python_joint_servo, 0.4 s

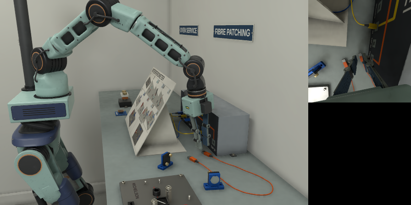R joints 47 55 22 76 -13 46 -137, 576 -313 51, 16 7 -99, 92 36 17, 21. Torso joints 407. Base. Camera 226 -1198 460, 19 95 -27, 98 -20 -1
arm.servo_j([0.813, 0.961, 0.383, 1.328, -0.233, 0.805, -2.387])
arm.gripper.move(0.021)
torso.move(0.407)
base.move(0.000, 0.000, 0.000)

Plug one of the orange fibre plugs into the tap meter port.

arm.servo_j([0.798, 1.007, 0.374, 1.310, -0.244, 0.773, -2.380])
